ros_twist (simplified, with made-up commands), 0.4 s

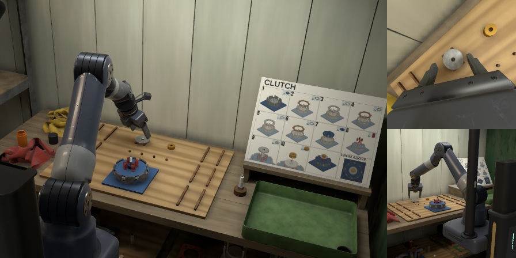R 689 62 62, 41 -17 -90, -41 -91 -1, 74. Base. Camera -720 -532 938, 84 23 -49, 29 -95 6

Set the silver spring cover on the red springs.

twist: {linear: {x: 0.020, y: -0.013, z: -0.035}, angular: {x: -0.02, y: -0.01, z: 0.02}}
gripper: {position: 0.074}
cmd_vel: {linear: {x: 0.000, y: 0.000}, angular: {z: 0.000}}
